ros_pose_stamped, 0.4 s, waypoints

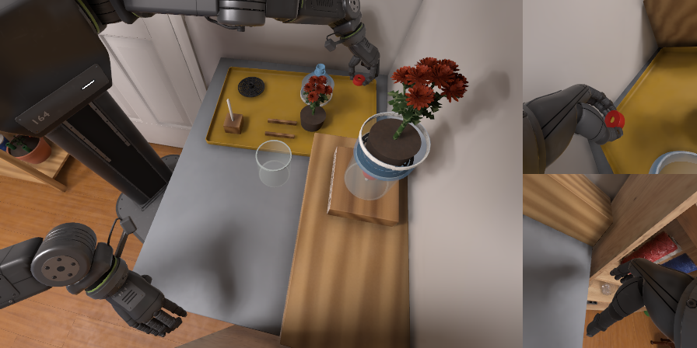R 546 -149 127, 0 0 -100, 100 0 0, 81, tips 13 -10 103, 18 89 104, 3 90 105, -11 90 102, -24 88 86. L 533 602 93, 0 0 -100, -97 -23 0, 25, tips 13 -20 104, 20 -58 105, 4 -57 105, -8 -35 48, -18 -34 43. Base. Camera 728 -19 680, -33 31 -89, 76 64 -6
right_pose: {position: {x: 0.5464, y: -0.1493, z: 0.1271}, orientation: {x: -0.707, y: -0.707, z: 0.001, w: 0.000}}
right_gripper: {position: 0.0806}
right_thumb: {thumb_x: 0.0125, thumb_y: -0.0104, thumb_z: 0.1033}
right_index: {index_x: 0.0177, index_y: 0.0890, index_z: 0.1043}
right_middle: {middle_x: 0.0033, middle_y: 0.0896, middle_z: 0.1053}
right_ring: {ring_x: -0.0105, ring_y: 0.0899, ring_z: 0.1022}
right_little: {little_x: -0.0237, little_y: 0.0878, little_z: 0.0858}
left_pose: {position: {x: 0.5328, y: 0.6020, z: 0.0928}, orientation: {x: 0.785, y: -0.619, z: 0.003, w: 0.001}}
left_gripper: {position: 0.0248}
left_thumb: {thumb_x: 0.0127, thumb_y: -0.0202, thumb_z: 0.1044}
left_index: {index_x: 0.0202, index_y: -0.0580, index_z: 0.1052}
left_middle: {middle_x: 0.0044, middle_y: -0.0572, middle_z: 0.1054}
left_ring: {ring_x: -0.0082, ring_y: -0.0348, ring_z: 0.0479}
left_little: {little_x: -0.0180, little_y: -0.0342, little_z: 0.0431}
base: {forward: 0.0000, left: 0.0000, turn_left: 0.000}

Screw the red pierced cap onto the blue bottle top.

right_pose: {position: {x: 0.5465, y: -0.1493, z: 0.1271}, orientation: {x: -0.707, y: -0.707, z: 0.000, w: 0.001}}
left_pose: {position: {x: 0.5107, y: 0.6275, z: 0.1341}, orientation: {x: 0.880, y: -0.476, z: 0.000, w: 0.001}}
left_gripper: {position: 0.0091}
left_thumb: {thumb_x: 0.0157, thumb_y: -0.0517, thumb_z: 0.0909}
left_index: {index_x: 0.0182, index_y: -0.0420, index_z: 0.1002}
left_middle: {middle_x: 0.0044, middle_y: -0.0407, middle_z: 0.0979}
left_ring: {ring_x: -0.0087, ring_y: -0.0360, ring_z: 0.0471}
left_little: {little_x: -0.0178, little_y: -0.0347, little_z: 0.0430}
base: {forward: 0.0000, left: 0.0001, turn_left: 0.000}
